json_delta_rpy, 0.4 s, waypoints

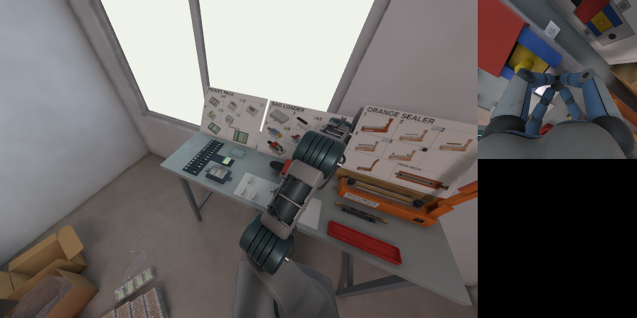R 562 -118 913, -1 0 -100, -41 -91 0, 20, tips 0 -20 157, 20 0 157, 0 19 157, -20 0 157. Base. Camera 20 175 1522, 69 11 -71, 15 -99 0

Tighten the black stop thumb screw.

{"arm": {"position": {"x": 1.0, "y": 0.7, "z": 0.9}, "rotation": {"roll": 0.2, "pitch": -0.3, "yaw": -25.1}, "grip": 0.04, "thumb": {"thumb_x": 0.0, "thumb_y": 10.9, "thumb_z": -5.5}, "index": {"index_x": -17.9, "index_y": -1.0, "index_z": -9.0}, "middle": {"middle_x": 0.0, "middle_y": -17.2, "middle_z": -8.8}, "ring": {"ring_x": 16.1, "ring_y": -1.0, "ring_z": -8.0}}, "base": {"forward": 0.2, "left": 0.0, "turn_left": 0.0}}
